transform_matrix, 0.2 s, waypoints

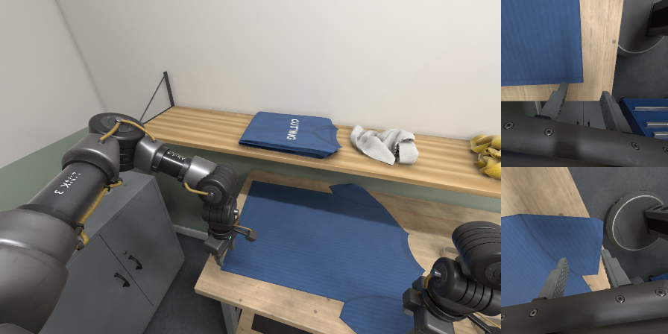R 394 -297 287, 0 0 -100, -97 24 0, 51. L 442 194 277, -1 0 -100, -97 23 1, 51. Base. Head 16 37. Camera 134 24 880, 77 22 -60, 28 -96 0
right matrix: -0.236 -0.972 -0.001 0.394 -0.972 0.236 -0.003 -0.297 0.003 0.000 -1.000 0.287; gripper: 0.051
left matrix: -0.232 -0.973 -0.007 0.442 -0.973 0.232 0.002 0.194 0.000 0.007 -1.000 0.277; gripper: 0.051
base: 0.000 0.000 0.000
head: 0.281 0.648

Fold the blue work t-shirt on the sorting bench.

right matrix: -0.090 -0.996 -0.001 0.376 -0.996 0.090 -0.003 -0.299 0.003 0.001 -1.000 0.255
left matrix: -0.086 -0.996 0.001 0.450 -0.996 0.086 0.004 0.204 -0.004 -0.001 -1.000 0.252
head: 0.282 0.648
